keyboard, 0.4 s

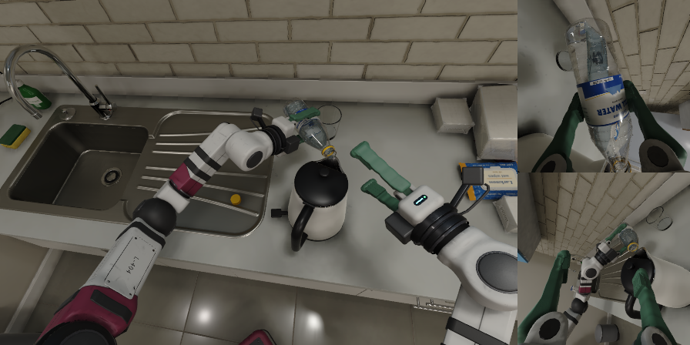R 134 406 230, -48 23 85, 32 95 -7, 100. L 64 543 453, 70 38 60, 26 -92 29, 58. Camera 741, -10 86 51, 99 12 0

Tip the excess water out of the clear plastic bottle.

L> f2 s1 k2 l1 x2
